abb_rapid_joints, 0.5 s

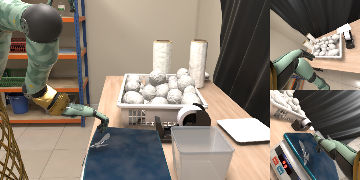R joints 58 95 39 138 -36 77 -42, 203 -352 153, 17 -12 -98, 80 -56 21, 0, tips 54 80 67, 19 67 88, 4 71 93. L joints 145 2 84 97 108 83 -87, 323 -56 486, 0 0 -100, -100 0 0, 81, tips 13 10 103, 18 -89 104, 3 -89 105. Torso joints 804. Camera -183 -879 502, 70 64 -32, 68 -73 1
T_ROB_R: MoveAbsJ [58.3,95.0,38.6,137.8,-35.7,76.7,-42.3], vmax, fine, tool0;
T_ROB_R: g_MoveTo 0.0;
T_ROB_R: Set_thumb [54.0,80.3,67.3];
T_ROB_R: Set_index [19.2,67.1,88.0];
T_ROB_R: Set_middle [4.2,70.6,93.1];
T_ROB_L: MoveAbsJ [145.4,2.3,84.3,96.7,107.7,83.2,-87.5], vmax, fine, tool0;
T_ROB_L: g_MoveTo 80.6;
T_ROB_L: Set_thumb [12.7,10.3,103.3];
T_ROB_L: Set_index [17.8,-89.0,104.3];
T_ROB_L: Set_middle [3.5,-89.5,105.3];
Set_torso [803.9];

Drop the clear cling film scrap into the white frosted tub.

T_ROB_R: MoveAbsJ [58.6,95.7,39.2,137.7,-35.4,75.4,-42.5], vmax, fine, tool0;
T_ROB_R: Set_thumb [57.0,76.3,69.8];
T_ROB_R: Set_index [18.7,68.7,91.0];
T_ROB_R: Set_middle [4.2,70.1,93.2];
T_ROB_L: MoveAbsJ [145.2,2.2,84.1,96.4,107.6,83.1,-87.7], vmax, fine, tool0;
